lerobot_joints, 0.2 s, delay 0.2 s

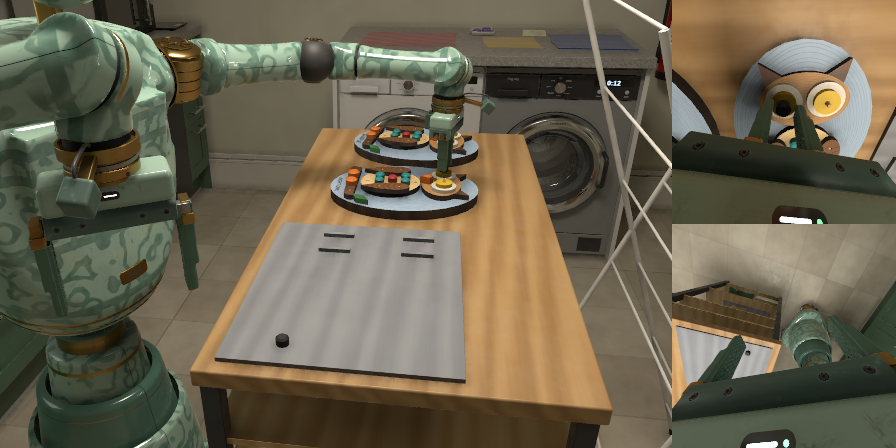R joints 128 52 -103 99 -112 121 -135, 481 -283 268, 1 0 -100, -65 -76 0, 110. L joints 83 70 -75 54 119 -105 22, 471 635 71, 1 -1 -100, 9 -100 1, 28. Torso joints 304. Base. Camera 912 -630 594, -44 77 -45, 87 49 -2
{"right_j1.pos": 128.3, "right_j2.pos": 51.8, "right_j3.pos": -102.6, "right_j4.pos": 98.6, "right_j5.pos": -112.3, "right_j6.pos": 121.3, "right_j7.pos": -135.3, "right_grip.pos": 100, "left_j1.pos": 83.1, "left_j2.pos": 70.2, "left_j3.pos": -75.0, "left_j4.pos": 54.1, "left_j5.pos": 119.3, "left_j6.pos": -105.5, "left_j7.pos": 21.5, "left_grip.pos": 26, "t1.pos": 304.3, "forward.pos": 0.0, "left.pos": 0.0, "turn_left.pos": 0.0}

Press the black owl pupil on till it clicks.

{"right_j1.pos": 128.3, "right_j2.pos": 51.8, "right_j3.pos": -102.6, "right_j4.pos": 98.6, "right_j5.pos": -112.3, "right_j6.pos": 121.3, "right_j7.pos": -135.3, "right_grip.pos": 100, "left_j1.pos": 84.7, "left_j2.pos": 70.3, "left_j3.pos": -74.5, "left_j4.pos": 54.2, "left_j5.pos": 120.0, "left_j6.pos": -108.3, "left_j7.pos": 22.9, "left_grip.pos": 26, "t1.pos": 304.3, "forward.pos": -0.1, "left.pos": 0.0, "turn_left.pos": 0.0}
